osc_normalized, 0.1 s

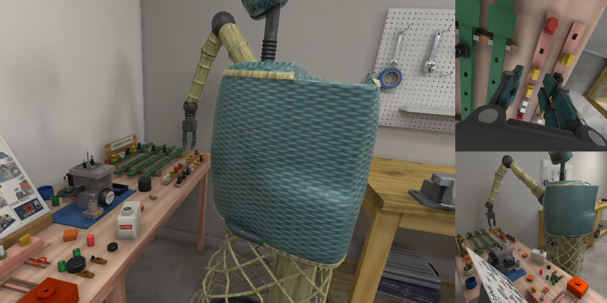R 620 -494 115, 1 0 -100, -98 -21 -1, 40. Base. Camera -151 749 529, 36 -88 -29, -91 -40 7

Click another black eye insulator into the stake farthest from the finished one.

[-0.124, -0.026, -0.039, 0.000, 0.000, 0.000, 0.28, 0.000, 0.000, 0.000]
